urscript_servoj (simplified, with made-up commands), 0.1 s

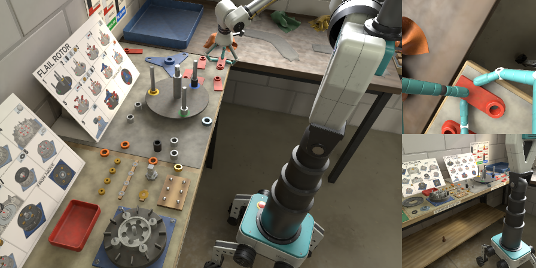R joints 93 69 -123 111 67 -66 -52, 493 -456 784, 4 -18 -98, -20 96 -19, 22, tips 0 -7 157, 22 3 165, -22 3 165. Torso joints 372. Base. Camera 110 739 1624, 25 -64 -73, -91 -41 5
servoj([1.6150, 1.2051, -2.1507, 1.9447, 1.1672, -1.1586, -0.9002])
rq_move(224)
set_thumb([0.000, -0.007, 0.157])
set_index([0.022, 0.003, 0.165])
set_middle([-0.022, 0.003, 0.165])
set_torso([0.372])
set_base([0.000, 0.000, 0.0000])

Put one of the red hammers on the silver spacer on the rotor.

servoj([1.6545, 1.2255, -2.1276, 1.9889, 1.1930, -1.2179, -0.8995])
rq_move(246)
set_thumb([0.000, -0.006, 0.157])
set_index([-0.003, -0.001, 0.152])
set_middle([0.003, -0.001, 0.152])
set_base([0.000, 0.000, -0.0002])
